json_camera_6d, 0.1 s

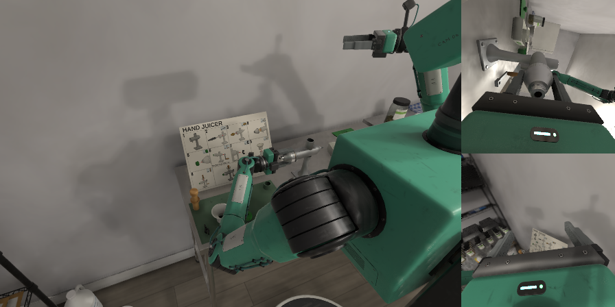R 366 -349 753, -93 -12 35, 36 -52 77, 110. L 257 13 1057, 93 -22 28, -1 -80 -60, 57. Base. Camera 796, -1 -80 -60
{"right": {"position": [0.366, -0.349, 0.753], "rotation": [-0.088, -0.844, -0.530, 0.361, -0.523, 0.772], "gripper": 0.110}, "left": {"position": [0.257, 0.013, 1.057], "rotation": [-0.355, -0.561, 0.748, -0.008, -0.798, -0.602], "gripper": 0.057}, "base": [0.000, 0.000, 0.000]}

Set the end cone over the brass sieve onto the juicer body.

{"right": {"position": [0.366, -0.349, 0.753], "rotation": [-0.089, -0.843, -0.531, 0.361, -0.524, 0.772], "gripper": 0.110}, "left": {"position": [0.259, 0.012, 1.057], "rotation": [-0.355, -0.561, 0.748, -0.008, -0.798, -0.603], "gripper": 0.044}, "base": [0.000, 0.000, 0.000]}
